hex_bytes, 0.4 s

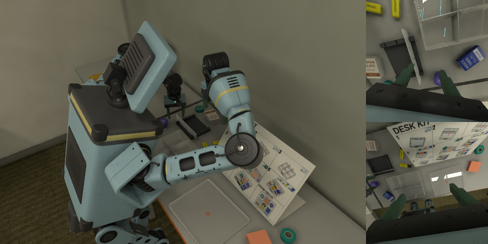R 83 631 792, 0 100 0, 53 0 -85, 110. L -91 882 1101, 0 100 -1, -99 0 -11, 64. Base. Camera 1012, -4 65 76, 100 6 0

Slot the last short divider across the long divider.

8008008008008008000006357D27C38078104506C0800800800
